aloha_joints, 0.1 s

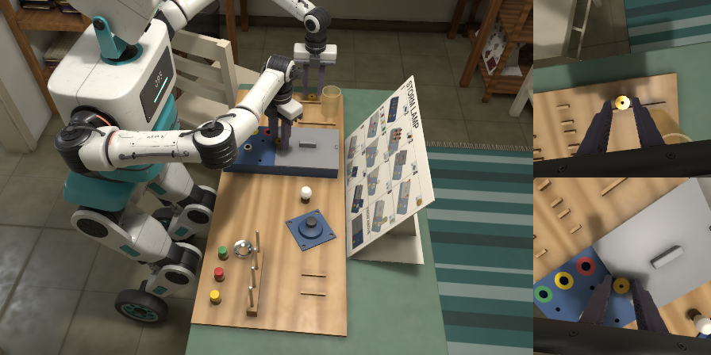R joints 97 -1 -93 76 -82 88 -157, 444 75 73, 0 0 -100, 81 -58 0, 34. L joints 114 51 -124 87 106 -77 125, 507 344 51, 0 0 -100, 100 9 0, 34. Torso joints 256. Base. Camera 604 -866 1049, -13 63 -77, 98 19 -2
[1.986, 0.895, -2.156, 1.525, 1.842, -1.342, 2.188, 0.26, 1.694, -0.024, -1.627, 1.321, -1.434, 1.541, -2.749, 0.27, 0.256, 0.000, 0.000, 0.000]

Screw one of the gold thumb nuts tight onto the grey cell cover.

[1.986, 0.895, -2.156, 1.525, 1.842, -1.342, 2.188, 0.26, 1.695, -0.024, -1.628, 1.322, -1.432, 1.540, -2.709, 0.13, 0.256, 0.000, 0.000, 0.000]
